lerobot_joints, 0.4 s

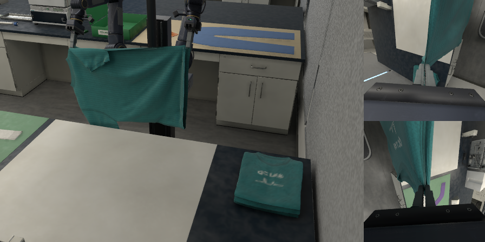R joints 21 -29 11 112 -6 60 -104, 335 -311 449, 56 1 -83, 83 0 56, 4. L joints 27 -28 17 99 -3 70 -106, 338 312 515, 57 0 -82, -82 1 -57, 2. Torso joints 572. Base. Camera 1945 711 1128, -82 -22 -53, -26 97 0
{"right_j1.pos": 20.8, "right_j2.pos": -29.4, "right_j3.pos": 11.2, "right_j4.pos": 111.9, "right_j5.pos": -6.0, "right_j6.pos": 59.7, "right_j7.pos": -104.3, "right_grip.pos": 4, "left_j1.pos": 27.4, "left_j2.pos": -28.3, "left_j3.pos": 17.3, "left_j4.pos": 99.1, "left_j5.pos": -2.7, "left_j6.pos": 70.1, "left_j7.pos": -106.0, "left_grip.pos": 2, "t1.pos": 572.0, "forward.pos": 0.0, "left.pos": 0.0, "turn_left.pos": 0.0}

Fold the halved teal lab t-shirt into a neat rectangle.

{"right_j1.pos": 20.8, "right_j2.pos": -29.5, "right_j3.pos": 11.2, "right_j4.pos": 112.0, "right_j5.pos": -6.1, "right_j6.pos": 59.6, "right_j7.pos": -104.3, "right_grip.pos": 0, "left_j1.pos": 27.4, "left_j2.pos": -28.4, "left_j3.pos": 17.2, "left_j4.pos": 99.1, "left_j5.pos": -2.7, "left_j6.pos": 70.0, "left_j7.pos": -106.0, "left_grip.pos": 2, "t1.pos": 572.1, "forward.pos": -0.2, "left.pos": -0.1, "turn_left.pos": 0.0}
